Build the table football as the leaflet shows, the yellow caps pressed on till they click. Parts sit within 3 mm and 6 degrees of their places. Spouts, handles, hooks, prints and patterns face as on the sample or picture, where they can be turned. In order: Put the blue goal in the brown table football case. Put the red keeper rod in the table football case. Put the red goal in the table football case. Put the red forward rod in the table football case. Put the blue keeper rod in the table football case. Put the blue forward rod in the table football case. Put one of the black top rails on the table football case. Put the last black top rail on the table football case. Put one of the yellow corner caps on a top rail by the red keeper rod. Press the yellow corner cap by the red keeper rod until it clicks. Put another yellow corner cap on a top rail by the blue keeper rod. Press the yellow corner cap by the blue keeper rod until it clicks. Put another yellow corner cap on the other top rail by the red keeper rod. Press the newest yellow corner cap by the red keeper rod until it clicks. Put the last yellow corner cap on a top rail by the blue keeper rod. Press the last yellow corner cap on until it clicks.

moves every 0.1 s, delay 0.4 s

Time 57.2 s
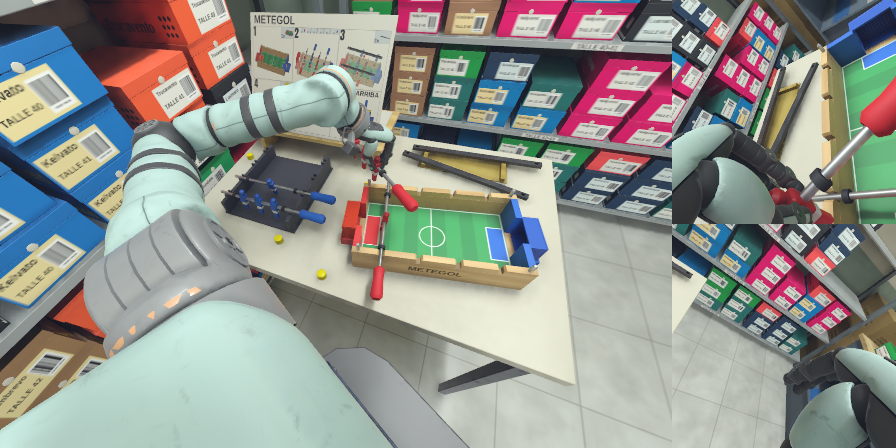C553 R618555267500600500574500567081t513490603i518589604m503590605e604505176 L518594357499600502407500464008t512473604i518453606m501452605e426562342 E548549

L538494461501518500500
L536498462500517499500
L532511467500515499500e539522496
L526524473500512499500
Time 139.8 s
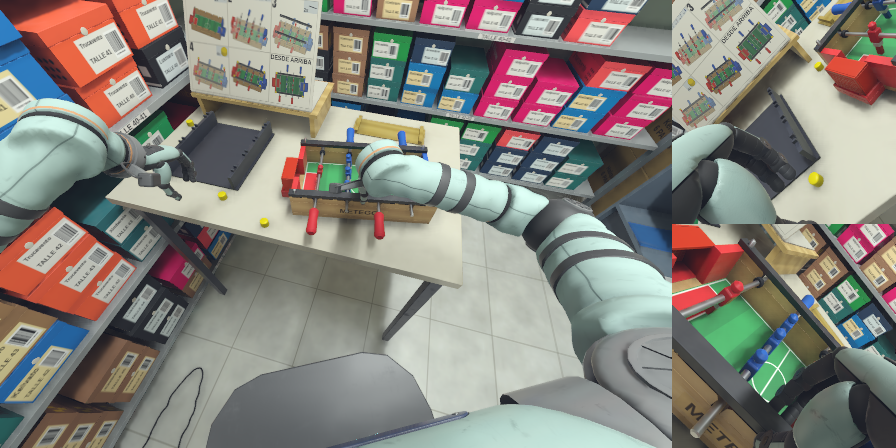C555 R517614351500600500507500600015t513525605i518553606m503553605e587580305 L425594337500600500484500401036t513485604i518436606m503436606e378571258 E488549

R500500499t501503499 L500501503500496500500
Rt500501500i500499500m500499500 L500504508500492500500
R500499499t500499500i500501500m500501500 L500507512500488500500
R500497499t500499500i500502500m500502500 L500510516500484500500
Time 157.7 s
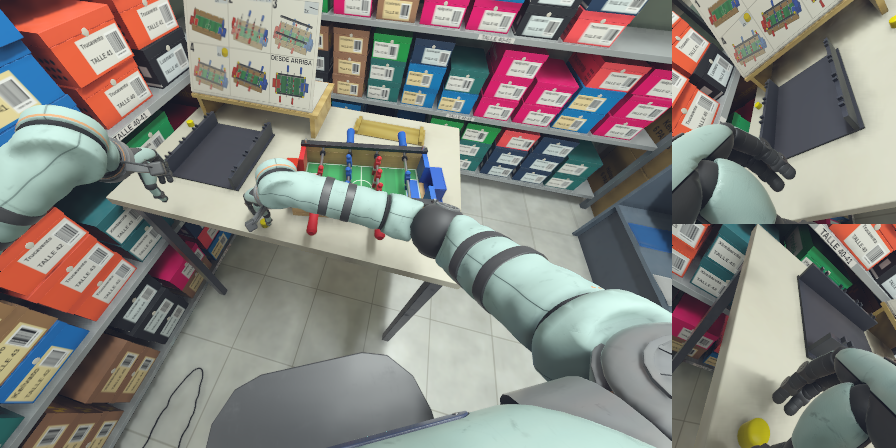C555 R455628345500600500428500569037t512515605i518564605m503565606e544587308 L416594337501600501524501403038t513486605i518435606m503436605e378571257 E488549

Rt500506500i500495500m500494500
R501500499t500505500i500495500m500494500
Rt500505500i500495500m500494500
Rt500505500i500495500m500494500
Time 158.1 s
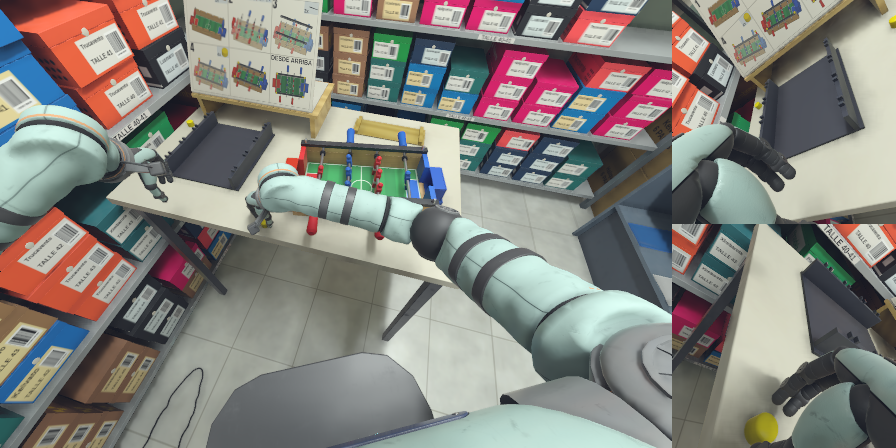C555 R456632345500600500428500569029t512519605i518561605m504561606e544589307 L416594337501600501524501403038t513486605i518435606m503436605e378571257 E488549

Rt500501500i500499500m500497500
Rt500506498i500497499m500499499
Rt501509497i500496498m500498498
hold
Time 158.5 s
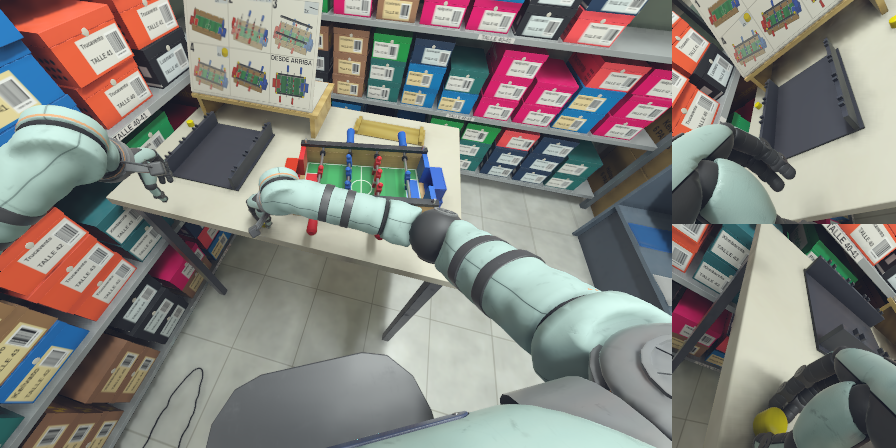C555 R456633345500600500428500569019t513524605i518556606m504555606e544589307 L416594337501600501524501403038t513486605i518435606m503436605e378571257 E488549

R501497499t501509498i499494499m500496499
R501491499
R501482499t500508498
R501469499
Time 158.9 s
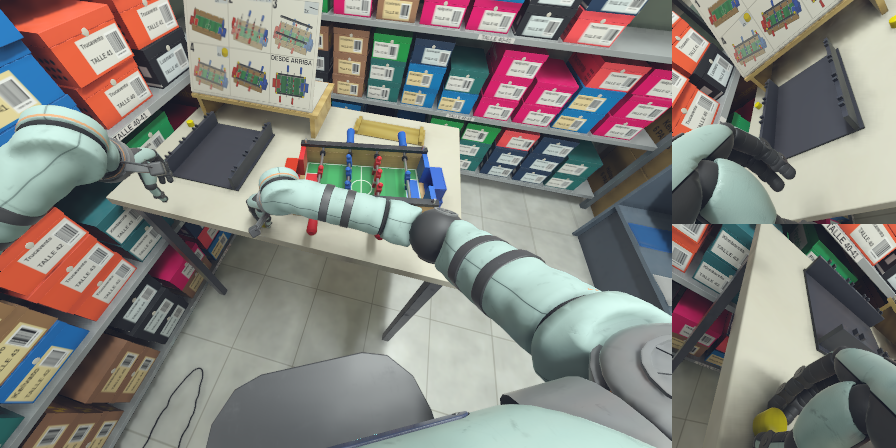C555 R456633345500600500428500569016t513526605i518555605m504554605e544589307 L416594337501600501524501403038t513486605i518435606m503436605e378571257 E488549

R501458499
R502451499
R504448499
R511448499499501500500
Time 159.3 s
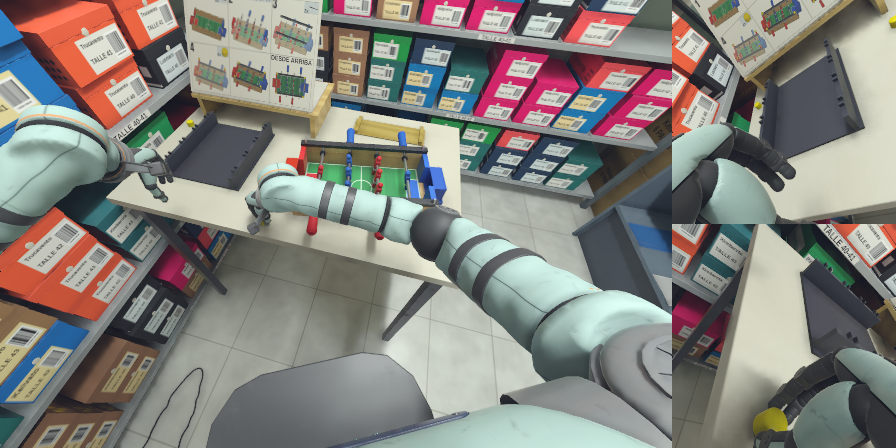C555 R456628345500600500428500569016t513526605i517555606m503553606e544586308 L416594337501600501524501403038t513486605i518435606m503436605e378571257 E488549

R521452500500503500500
R533463501500505500500
R544474501499506500500
R552488501499507500500
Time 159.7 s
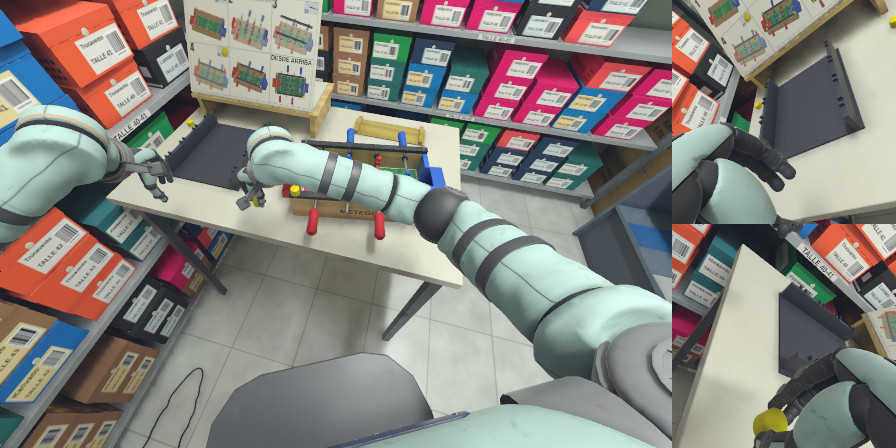C555 R457606345500600500428500570016t512526605i517555606m503553606e545577313 L416594337501600501524501403038t513486605i518435606m503436605e378571257 E488549

R554497501500508500500
R554502500500508499500
R554503500499508499500
R555504501499508499500
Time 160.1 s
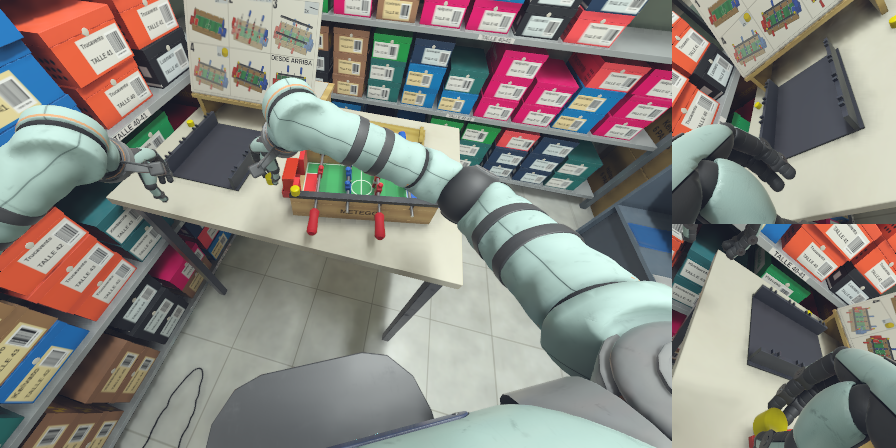C555 R472592345500600500434500575016t512526605i517555606m503553606e560573316 L416594337501600501524501403038t513486605i518435606m503436605e378571257 E488549

R555504501499508499500
R554504501500508500500
R554504501500508500500
R554504501499508499500
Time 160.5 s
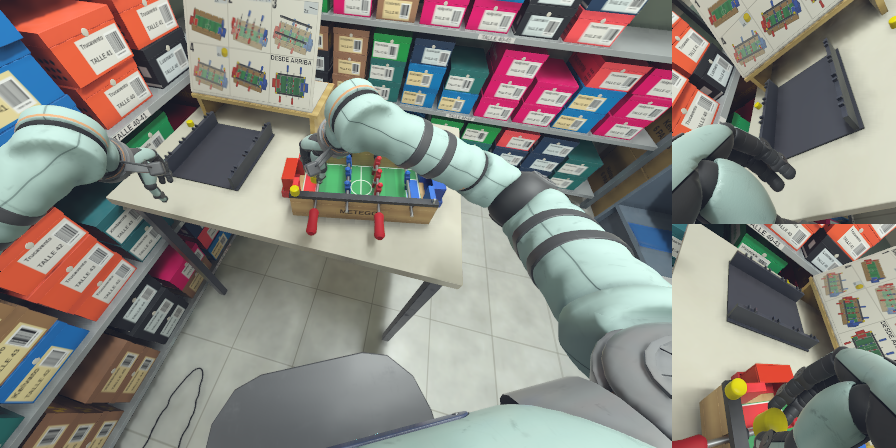C555 R496593346500600500443500582016t512526605i517555606m503553606e581574311 L416594337501600501524501403038t513486605i518435606m503436605e377571257 E488549

R553503501499508499500
R553503501500508500500e535494470
R553503500500508500500e533493468
R552503500500507499500e530489468
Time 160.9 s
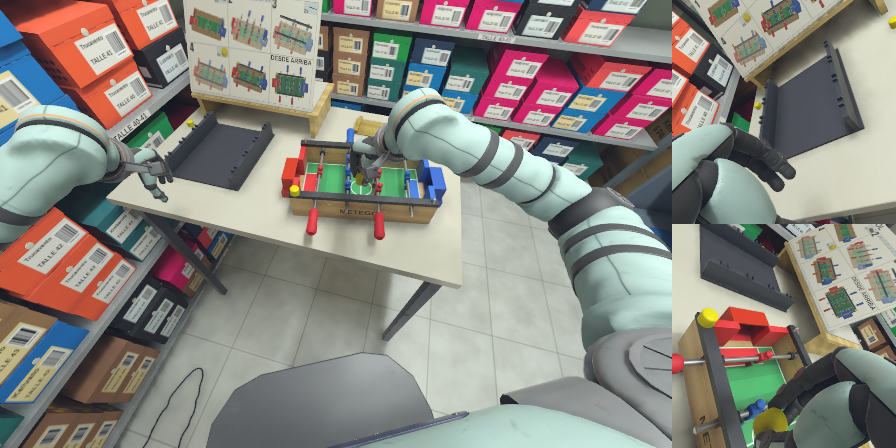C555 R517595346499600500452499588016t512526605i517555606m503553606e596573303 L416594337501600501524501403038t513486605i518435606m503436605e377571257 E488549

R549504501500507499500e526488469
R539512500500506499500e517495475
R527519500500504499500
R514518500
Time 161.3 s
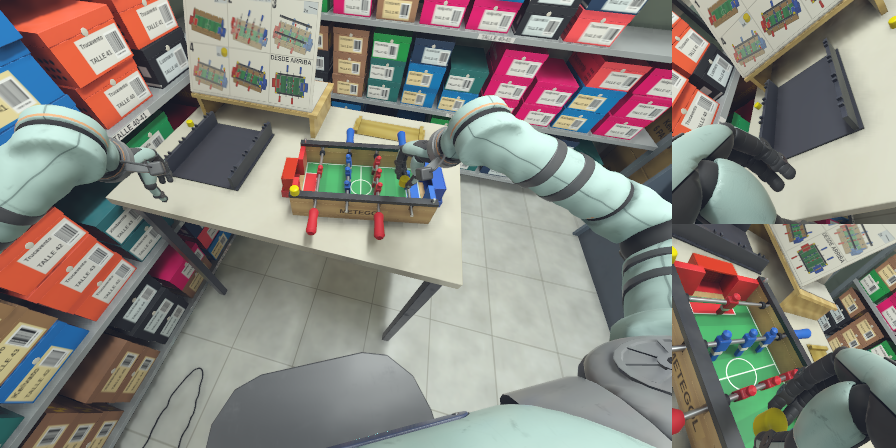C555 R543597347499600500465500594016t512526605i517555606m503553606e616567286 L416594337501600501524501403038t513486605i518435606m503436605e377571257 E488549

R504514499500501500500
R500507499
R500501499
hold
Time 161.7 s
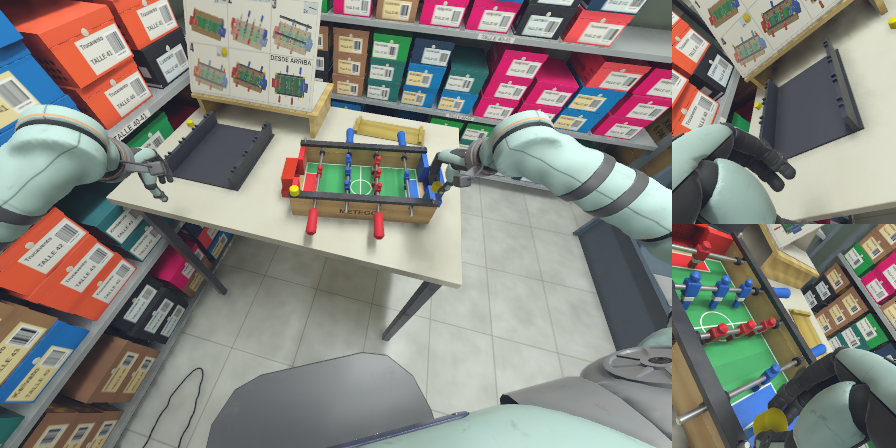C555 R559603348500600500472500596016t512526605i517555606m503553606e622567277 L416594337500600501524501403038t513486605i518435606m503436605e377571257 E488549

hold
hold
hold
R498499499
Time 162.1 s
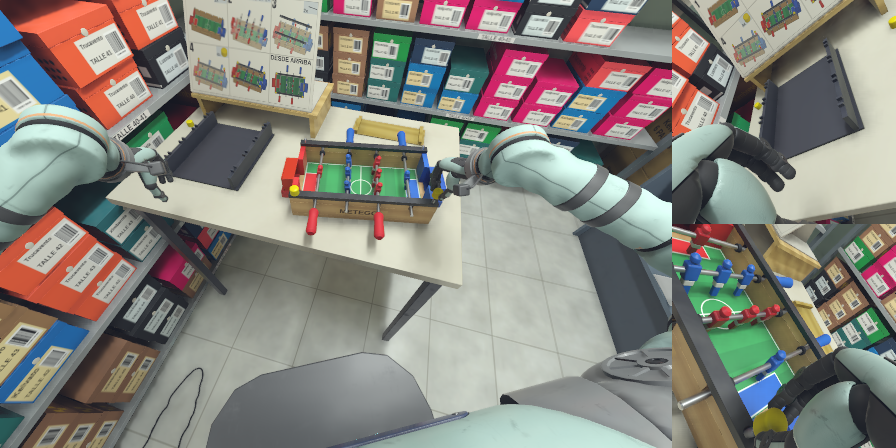C555 R559606348500600500472500596016t512526605i517555606m503553606e622568276 L416594337500600501524501403038t513486605i518435606m503436605e377571257 E488549

hold
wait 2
R499502498
R499505498
R500506499
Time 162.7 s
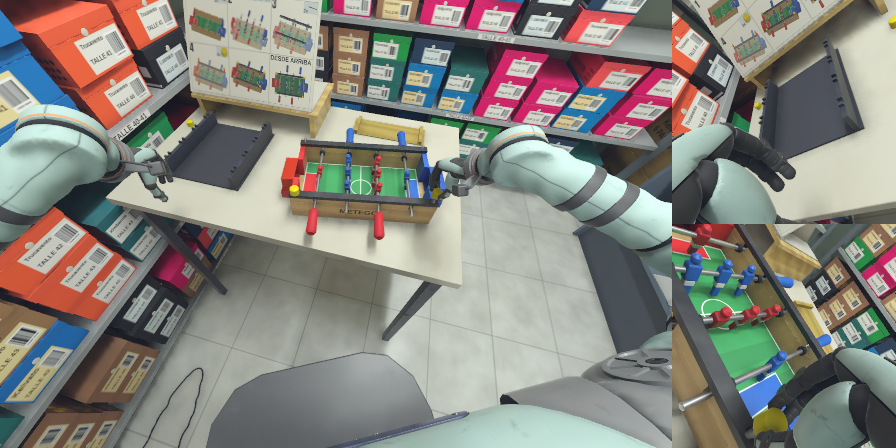C555 R559606348500600500472500596016t512526605i517555606m503553606e621569276 L416594337500600501524501403038t513486605i518435606m503436605e377571257 E488549

R500506499501500499500
R500505499
R500504499500500500500
hold
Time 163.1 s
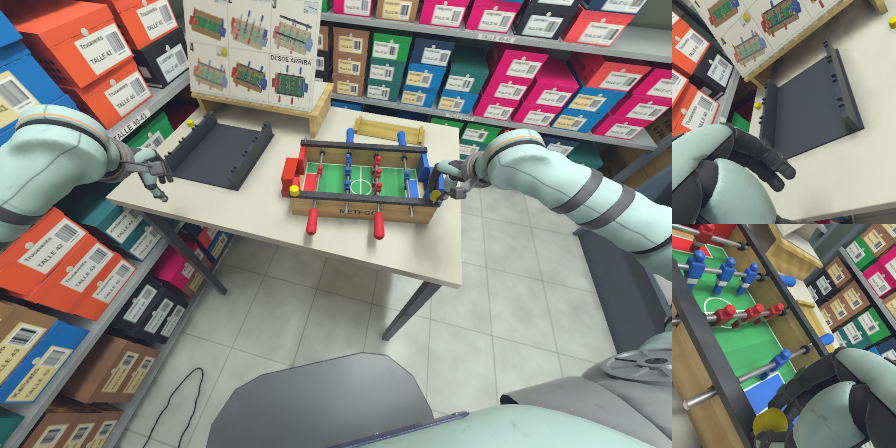C555 R559608348500600500472500596016t512526605i517555606m503553606e621570276 L416594337500600501524501403038t513486605i518435606m503436605e377571257 E488549

hold
hold
Rt500504499i500497499m500499499
Rt500501500i500501500m500500501
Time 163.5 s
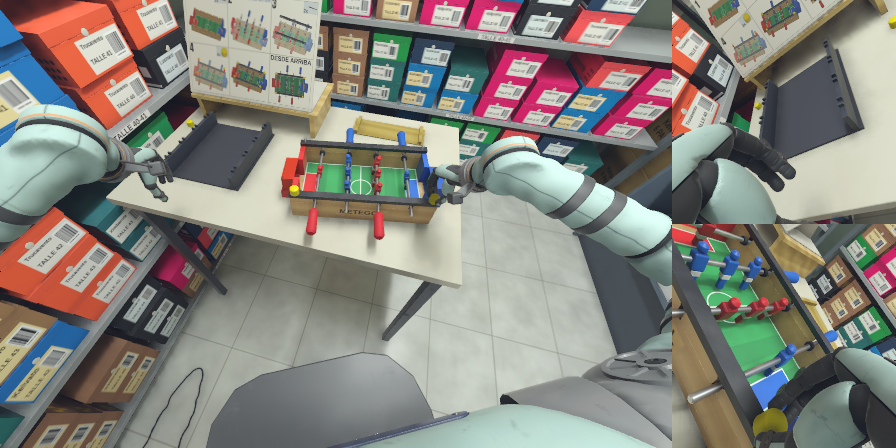C555 R559611348500600500472500596016t512525605i517554606m503553606e621572276 L416594337500600501524501403038t513486605i518435606m503436605e377571257 E488549

Rt500499500m500501500
Rt500499500i500502500m500502500
Rt500498500i500502500m500503500
Rt500497500i500503500m500503500
Rt500494500i500505500m500505500
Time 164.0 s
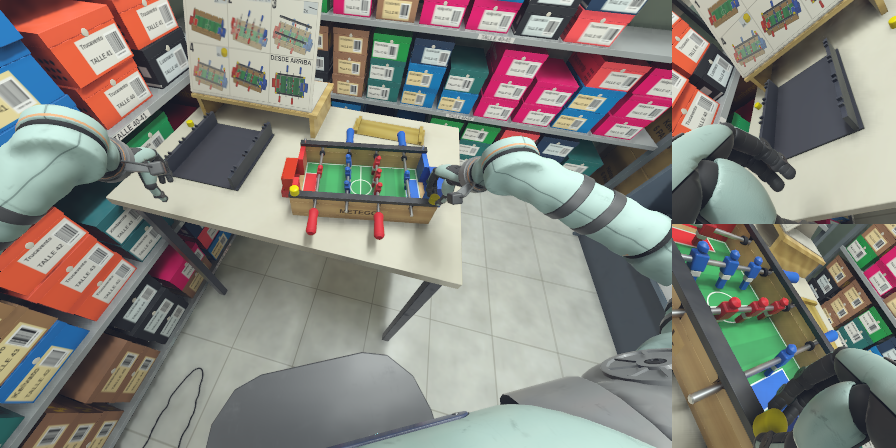C555 R559611348500600500472500596017t512524605i517555606m503554606e621572276 L416594337500600501524501403038t513486605i518435606m503436605e377571257 E488549

Rt501496500i500503500
hold
Rm500501499
Rt500500499
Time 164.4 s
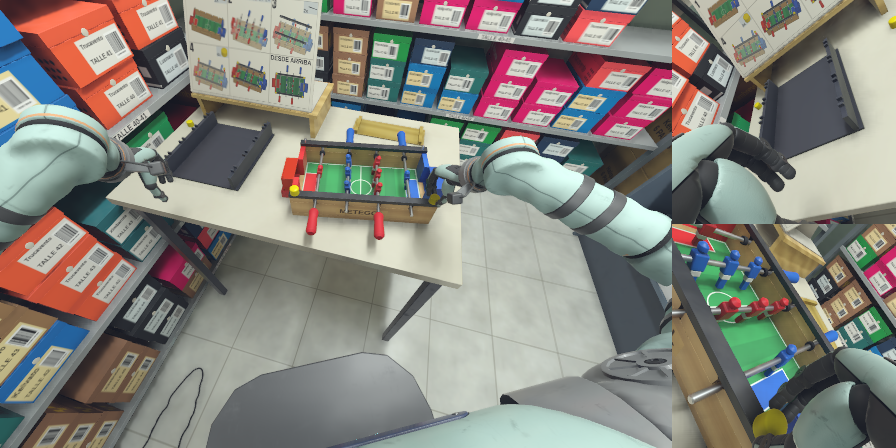C555 R559611348500600500472500596024t512521605i518558606m503557606e621572276 L416594337500600501524501403038t513486605i518435606m503436605e377571257 E488549

hold
R500496499
R500493499
R499490501
R498488505
R497491508
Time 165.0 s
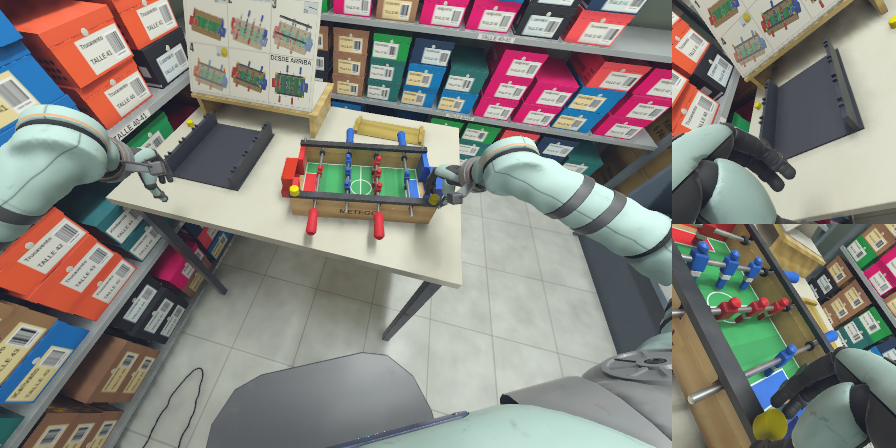C555 R559611348500600500472500596029t513518604i518560606m503560605e621572276 L416594337500600501524501403038t513486605i518435606m503436605e377571257 E488549

R497495511
R497499510
R498502504
R500505500
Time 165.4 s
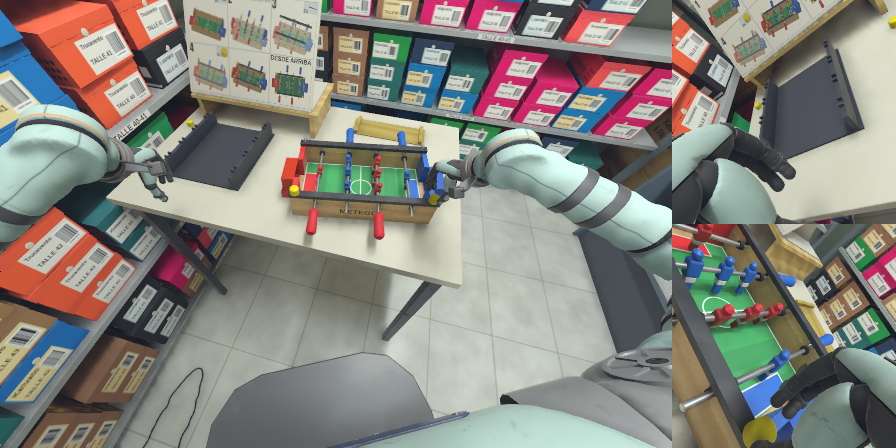C555 R558607350500600500472500596030t513518604i518560606m503560605e620570278 L416594337500600501524501403038t513486605i518435606m503436605e377571257 E488549

R500509498
R500513498
R501517500t500500501
R502518501
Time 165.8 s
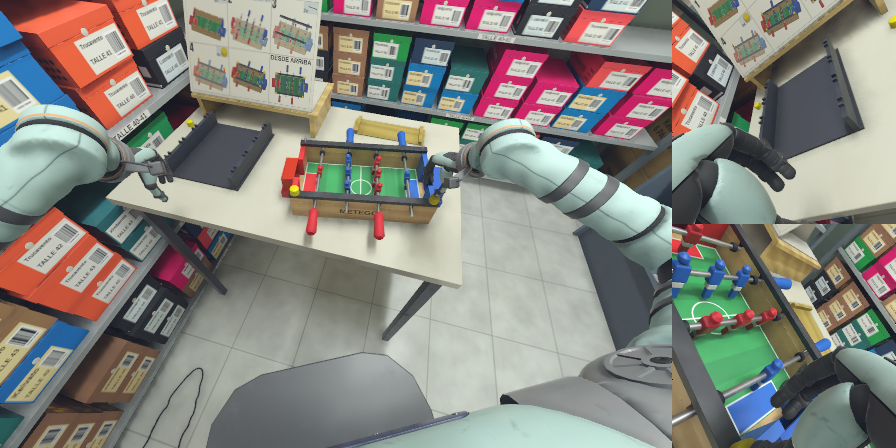C555 R557608353500600500472500596030t513518604i518560606m503560605e618571280 L416594337500600501524501403038t513486605i518435606m503436605e377571257 E488549

R502518501t502499502
R502501503500500500500t503498502i500501499m500501500
Rt503497502
Rt503496502i500501500
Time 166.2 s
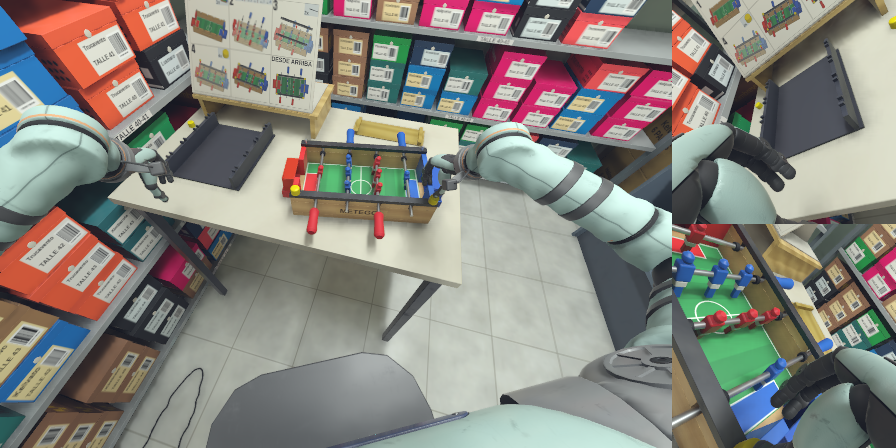C555 R557609354500600500472500596029t511519603i518560606m503560605e618572282 L416594338501600501524501403038t513486605i518435606m503436605e378572259 E488549

hold
hold
Rt501500500
R500502499
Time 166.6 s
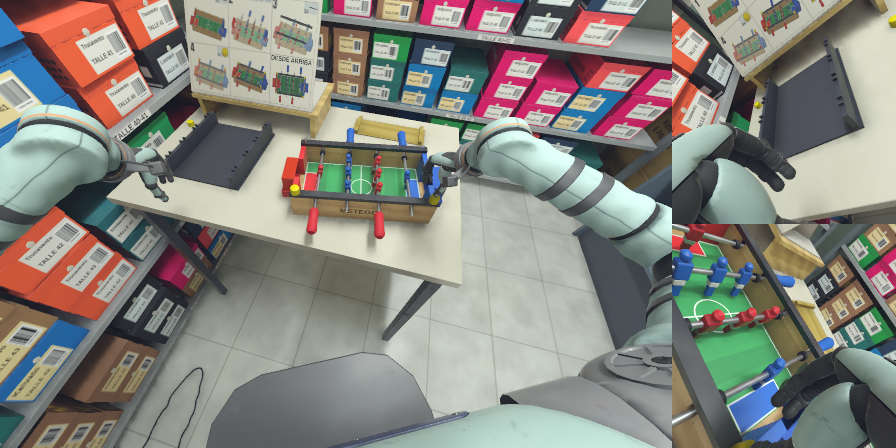C555 R557608354501600498472502596032t513517605i518561605m503561605e618571282 L416594338501600501524501403038t513486605i518435606m503436605e377571258 E488549

R500501500t501498500
R501500499
R501499499t500499500 L500499499
hold
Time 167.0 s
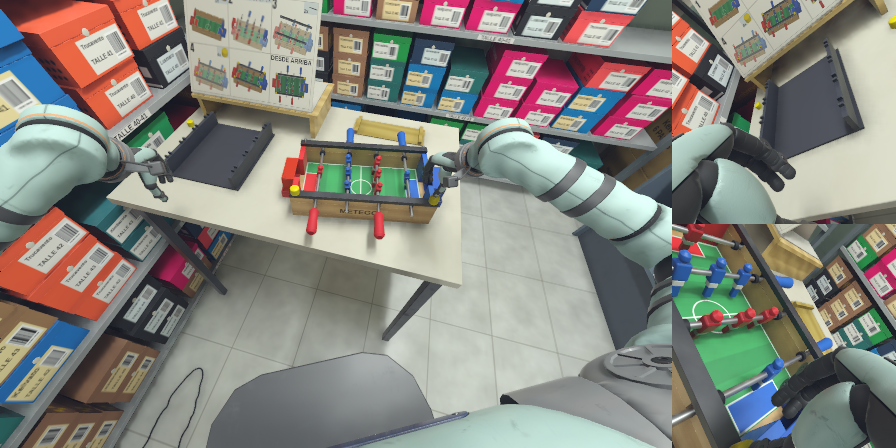C555 R557608354501600499472501596031t513518605i518561605m503561605e618571282 L416594338500600501524501403038t513486605i518435606m503436605e377571258 E488549

R501502497501500501500t499499499
R501504496
R501500497
R502496497
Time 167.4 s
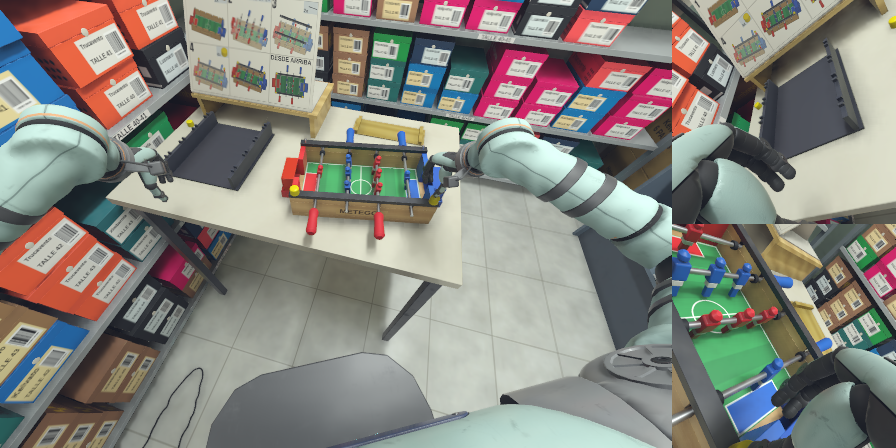C555 R557608353501600499472501596032t514517605i518561605m503561605e618571281 L416594337500600501524501403038t513486605i518435606m503436605e377571257 E488549

R503495491
R504498484t500500501
R503504486t500501500
R502508492t500501500
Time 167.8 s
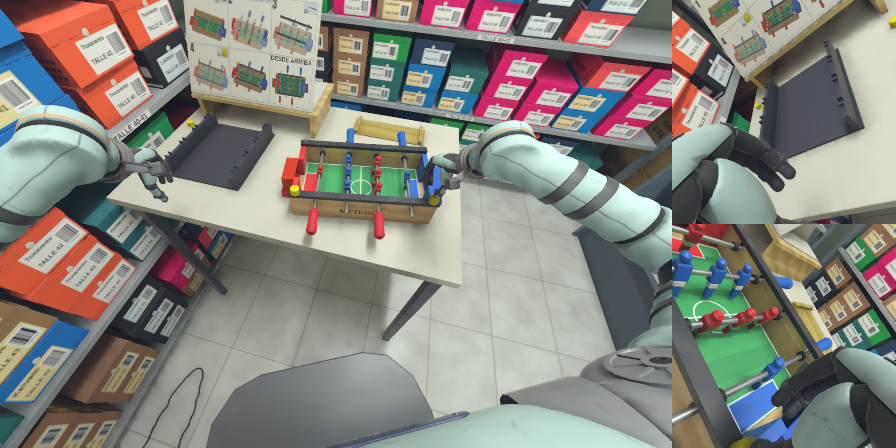C555 R558608353500600500472500596031t513518604i518561605m503561605e619571280 L416594337500600501524501403038t513486605i518435606m503436605e377571258 E488549

R501509497
R500508499
R500504499
hold
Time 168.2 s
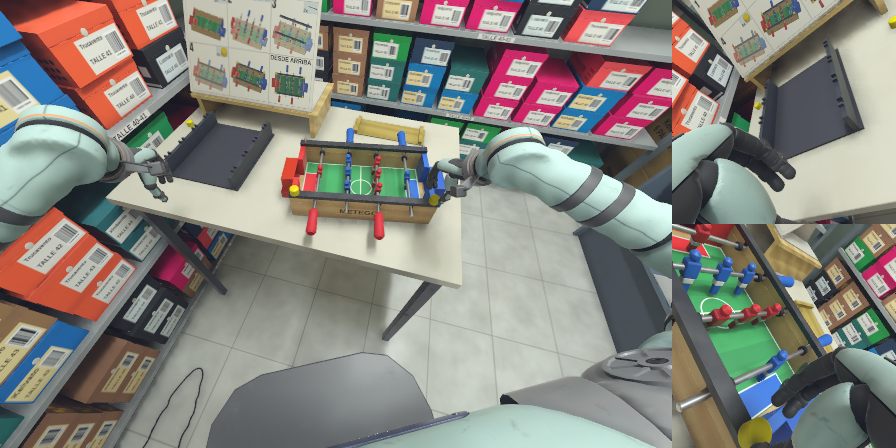C555 R559608348500600500472500596032t513517605i518561605m503561605e621569276 L416594337500600501524501403038t513486605i518435606m503436605e377571257 E488549

hold
Rt500503500i500496500m500497500
Rt500505500i500495500m500496500
Ri500495500m500496500
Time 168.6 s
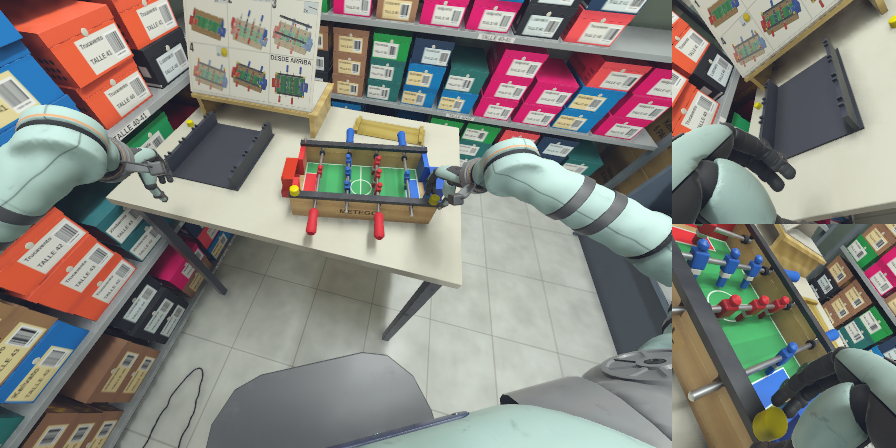C555 R559612348500600500472500596031t513517604i518561605m503561605e621571275 L416594337500600501524501403038t513486605i518435606m503436605e377571257 E488549

Rt500504500i500494500m500496500
Rt500504500i500494500m500496500
Rt500504500i500499500m500496500
Rt500504500m500496500
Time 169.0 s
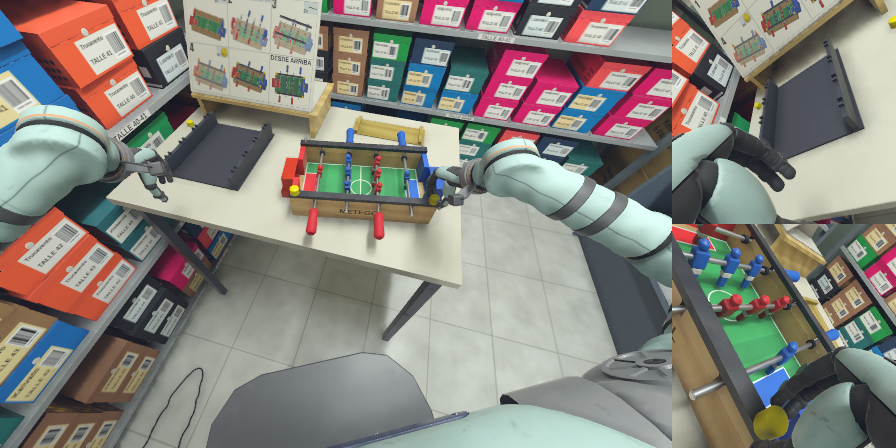C555 R559612348500600500472500596025t513520604i518557605m503558605e621571275 L416594337500600501524501403038t513486605i518435606m503436605e377571257 E488549

R500499499t500499500m500496500
Rt500501500i500497499m500501500
Rt500504499i500495499m500500499
hold
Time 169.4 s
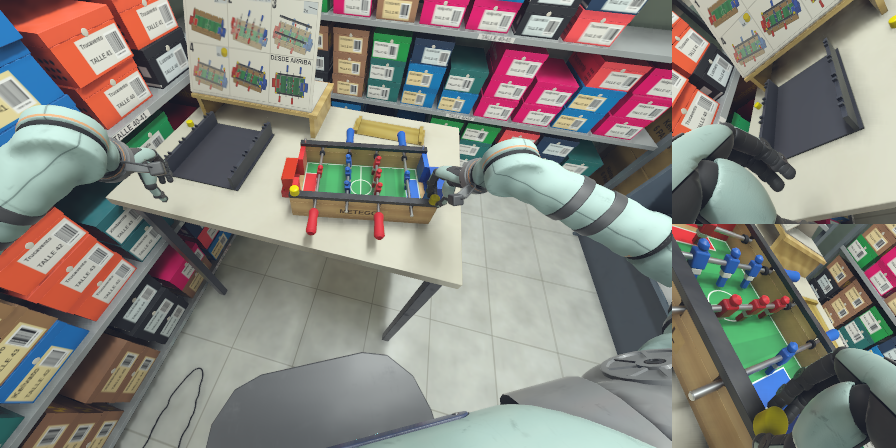C555 R559612348500600500472500596018t513524605i518555606m503554605e621571275 L416594337500600501524501403038t513486605i518435606m503436605e377571257 E488549

R500497499m500499500
R500496499
R500496499
R500495499
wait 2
